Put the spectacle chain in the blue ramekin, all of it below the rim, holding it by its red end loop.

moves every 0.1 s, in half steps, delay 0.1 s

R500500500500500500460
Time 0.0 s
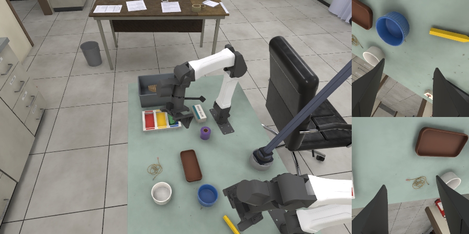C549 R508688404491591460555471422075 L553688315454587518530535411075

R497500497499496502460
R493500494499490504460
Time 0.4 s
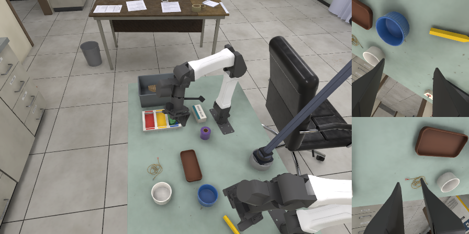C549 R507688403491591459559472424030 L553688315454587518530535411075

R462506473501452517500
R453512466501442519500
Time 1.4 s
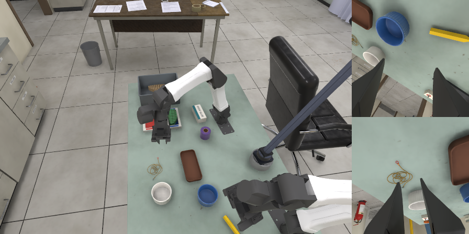C549 R484706387503591458600497501030 L553688315454587518530535411075

R486552482499488504500
R491536487
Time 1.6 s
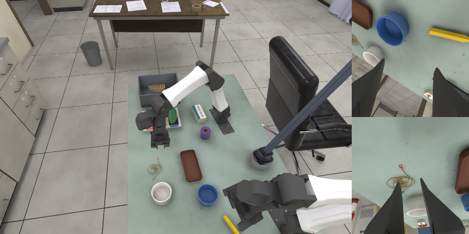C549 R482712385503591458600500507030 L553688315454587518530535411075

R496520493
hold
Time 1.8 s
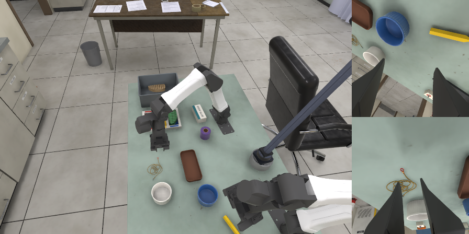C549 R482715384504591458600500509030 L553688315454587518530535411075

hold
R499502498
R496506493
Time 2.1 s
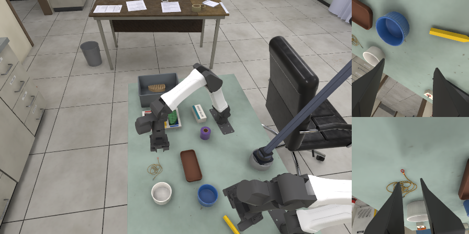C549 R482715384504591458600500509030 L553688315454587518530535411075

R492508485498500499500
R488514476496502499500
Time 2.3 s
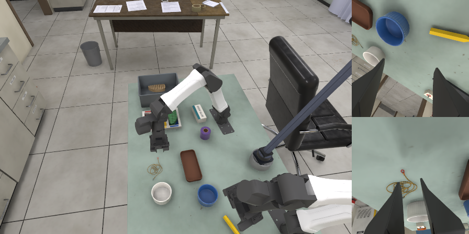C549 R481716383504591458600500509030 L553688315454587518530535411075

R487522471494504498500
R490528476
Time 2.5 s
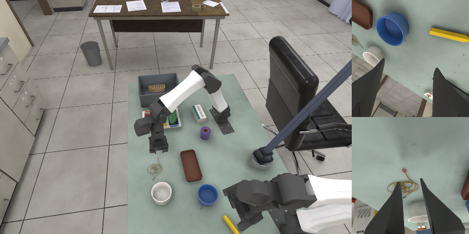C549 R480717381504590457600499508030 L553688315454587518530535411075

R492532485
R493530494498502499500
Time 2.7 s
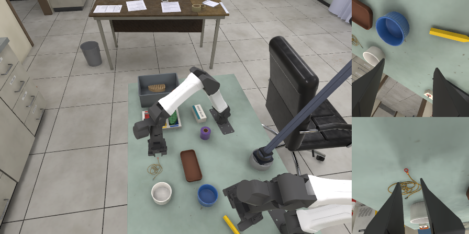C549 R479719379504589456600499507030 L553688315454587518530535411075

R497526497
R501518498
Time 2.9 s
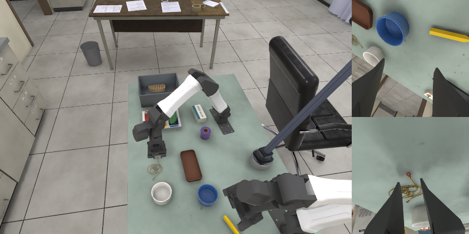C549 R478722378504589455600499507030 L553688315454587518530535411075

R500512500
hold
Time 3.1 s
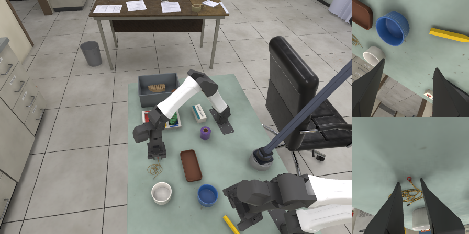C549 R478724378504589455600499506030 L553688315454587518530535411075

hold
R500506500500500500470
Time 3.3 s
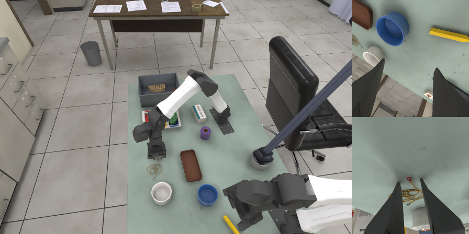C549 R479724378504589454600499506030 L553688315454587518530535411075

hold
R498506499
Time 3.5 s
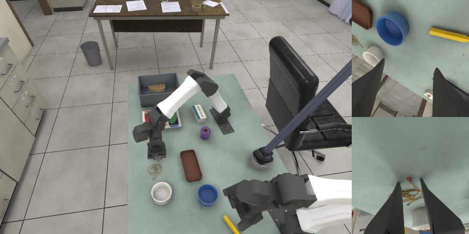C549 R479724378504589454600498506026 L553688315454587518530535411075

hold
hold
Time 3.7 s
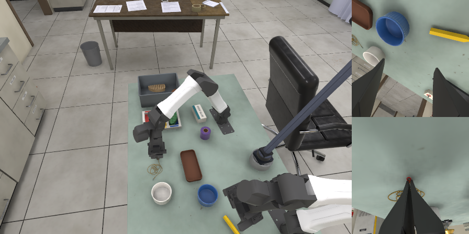C549 R479724378504589454600498506002 L553688315454587518530535411075

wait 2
R498498499 L506498487496496499500
R499488496501500502500 L514498473494490500500
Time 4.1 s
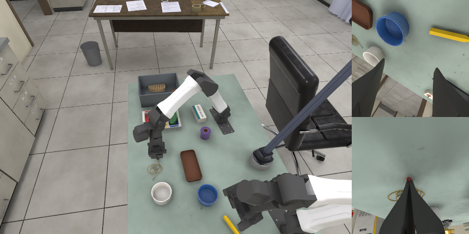C549 R479724378504589454600498506002 L553688315454587518530534411075

R498468493498500508500 L525496455488484499500
R499448489494502513500 L533494441486480498500
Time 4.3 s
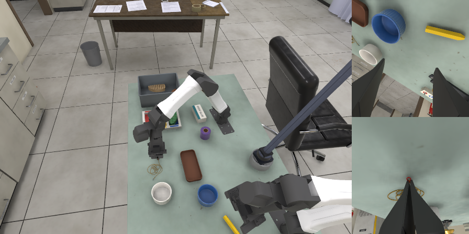C549 R479723378504589454600499507002 L555688311453587514534532412075

R500428485490504520500 L541494435483476495500
R503412482488504528500 L543494435483476495500
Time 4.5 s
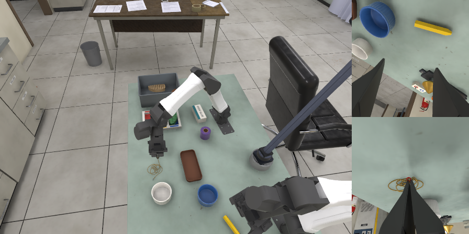C549 R479717376499588452600504506002 L558687306453588506540527413075

R505400481486504534500 L538496448487480496500
R505392481483506537500 L529498464490486497500
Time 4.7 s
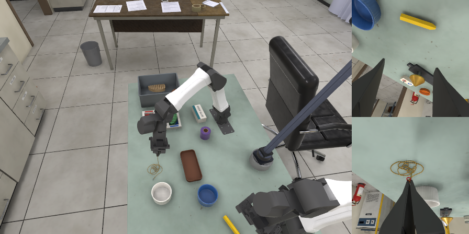C549 R479708375490585448599514504002 L562687300455589497548522415075

R505386481483506537500 L518500482
R505384481483506539500
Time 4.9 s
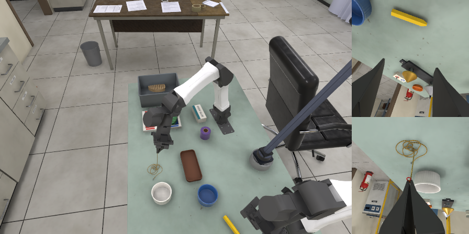C549 R480698373479580444596526501002 L564686297455589493551519416075

R503382482483506539500
R502382486481506538500 L502500499
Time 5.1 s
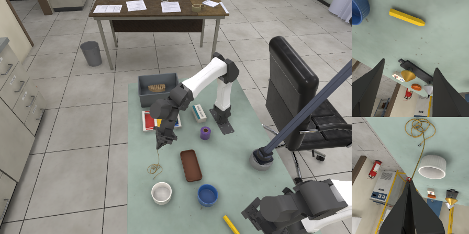C549 R480687371468574440592538498002 L565686296455589493552519417075

R501384484481506538500
R501386484483506539500
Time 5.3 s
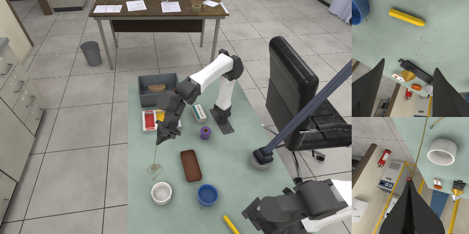C549 R480676369458565437587549494002 L565686296455589493552519417075

R500386485483506539500
R499380487481506538500
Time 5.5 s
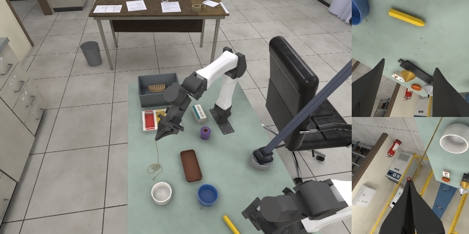C549 R480665368450556434580559489002 L565686296455589493552519417075

R499380487481506538500
R499380489483506539500
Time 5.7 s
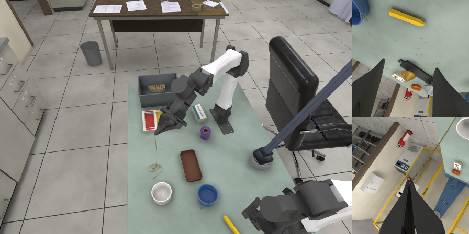C549 R480654367442545432572568484002 L565686296455589493552519417075

R501382490483506539500
R503382490483504539500
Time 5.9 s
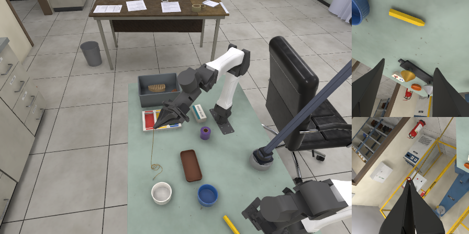C549 R480643365436533431562575478002 L565686296455589493552519417075

R504382493482504541500
R504380495480506540500
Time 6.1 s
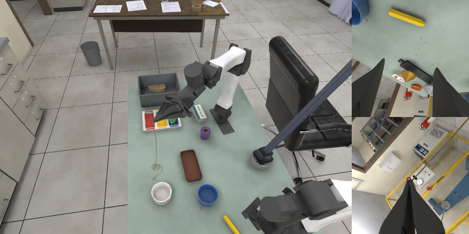C549 R480632364431521430552581473002 L565686296455589493552519417075

R503380497481506538500
R501378496481506538500
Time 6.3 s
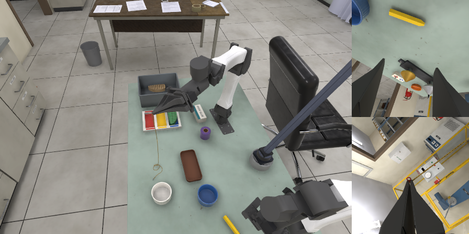C549 R481621364428508431541585467002 L565686296455589493552519417075

R501378496483506539500
R501378498482506541500
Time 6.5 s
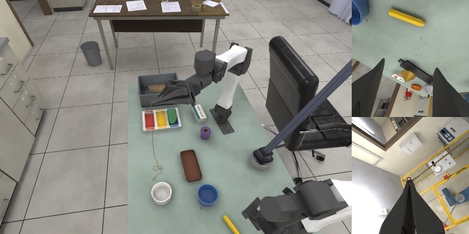C549 R481610364427495432530587461002 L565686296455589493552519417075

R501380498482506541500
R503378497483506539500
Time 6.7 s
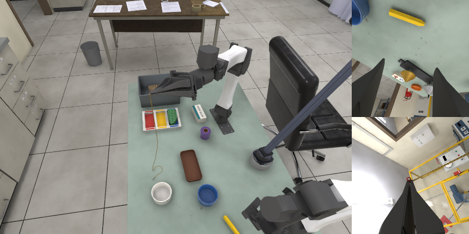C549 R481599363427481434518588456002 L565686296455589493552519417075

R502376499483506539500
R502380501481506538500
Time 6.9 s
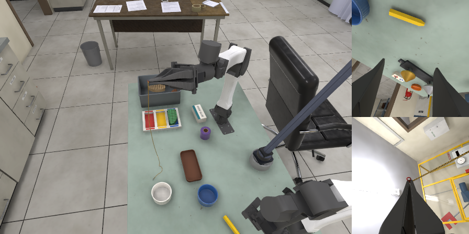C549 R481587363429469437506587451002 L565686296455589493552519417075

R504386499481504538500
R509392496483502537500
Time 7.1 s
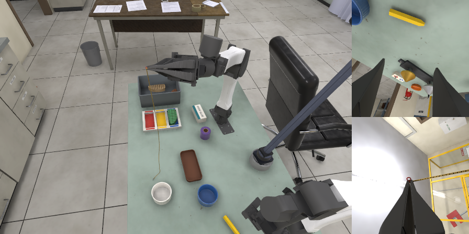C549 R481576363433456440494583445002 L565686296455589493552519417075

R519402493484500533500
R526414489486498527500
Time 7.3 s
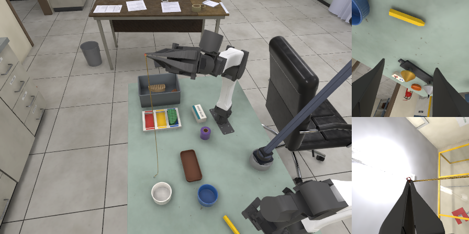C549 R482566363438445443484579441002 L565686296455589493552519417075

R534430483490494522500
R542444477491490518500
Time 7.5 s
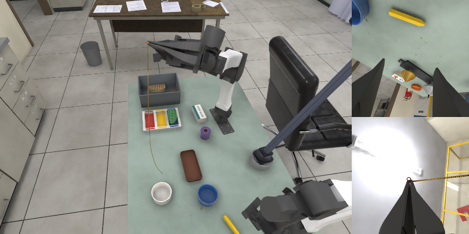C549 R485558361444438445479575437002 L565686296455589493552519417075

R552460471494486513500
R559474467495484509500
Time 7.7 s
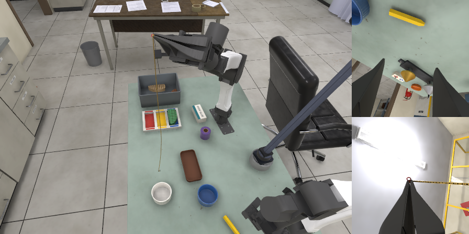C549 R489554359449434445477572435002 L565686296455589493552519417075

R565486462498482506500
R565496460499480502500
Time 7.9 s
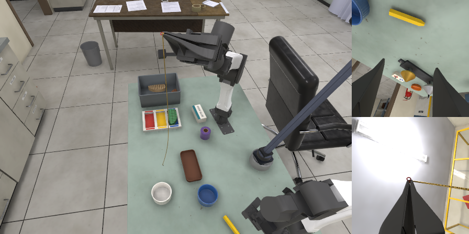C549 R495552356454432443479571432002 L565686296455589493552519417075

R568498459500480500500
R568498459500480500500
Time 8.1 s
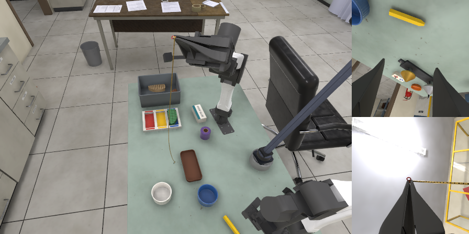C549 R501552352457432440483571431002 L565686296455589493552519417075

R568500459499480502500
R567500461499480502500
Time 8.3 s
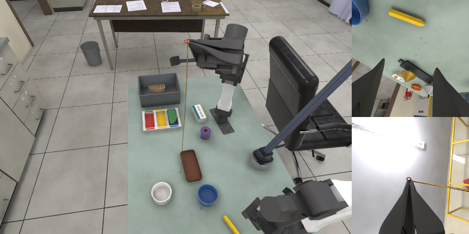C549 R507552348462432437488571430002 L565686296455589493552519417075

R565500460500482500500
R565498460500482500500
